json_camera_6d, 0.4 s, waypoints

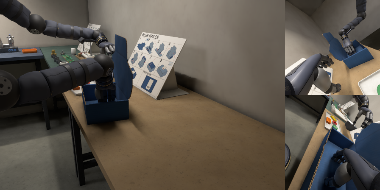R -158 53 877, 0 94 35, -13 -35 93, 63, tips 15 8 125, 21 86 125, 4 86 125, -13 86 121, -28 88 109. L -163 -156 1109, 26 96 -11, -44 22 87, 68, tips 15 -5 124, 21 -88 125, 4 -88 125, -12 -88 122, -27 -89 109. Base. Camera 1170, 1 -94 -34
{"right": {"position": [-0.158, 0.053, 0.877], "rotation": [-0.991, 0.044, -0.127, -0.134, -0.345, 0.929], "gripper": 0.063, "thumb": [0.015, 0.008, 0.125], "index": [0.021, 0.086, 0.125], "middle": [0.004, 0.086, 0.125], "ring": [-0.013, 0.086, 0.121], "little": [-0.028, 0.088, 0.109]}, "left": {"position": [-0.163, -0.156, 1.109], "rotation": [-0.859, 0.175, -0.481, -0.443, 0.219, 0.870], "gripper": 0.068, "thumb": [0.015, -0.005, 0.124], "index": [0.021, -0.088, 0.125], "middle": [0.004, -0.088, 0.125], "ring": [-0.012, -0.088, 0.122], "little": [-0.027, -0.089, 0.109]}, "base": [0.000, 0.000, 0.000]}

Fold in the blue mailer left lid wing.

{"right": {"position": [-0.158, 0.065, 0.880], "rotation": [-0.990, 0.040, -0.133, -0.138, -0.341, 0.930], "gripper": 0.064, "thumb": [0.012, 0.010, 0.124], "index": [0.021, 0.086, 0.125], "middle": [0.004, 0.091, 0.126], "ring": [-0.013, 0.086, 0.121], "little": [-0.028, 0.088, 0.109]}, "left": {"position": [-0.114, -0.141, 1.081], "rotation": [-0.880, 0.164, -0.445, -0.412, 0.203, 0.888], "gripper": 0.067, "thumb": [0.015, -0.005, 0.124], "index": [0.021, -0.088, 0.126], "middle": [0.004, -0.088, 0.125], "ring": [-0.012, -0.088, 0.122], "little": [-0.027, -0.090, 0.109]}, "base": [0.000, 0.000, 0.000]}
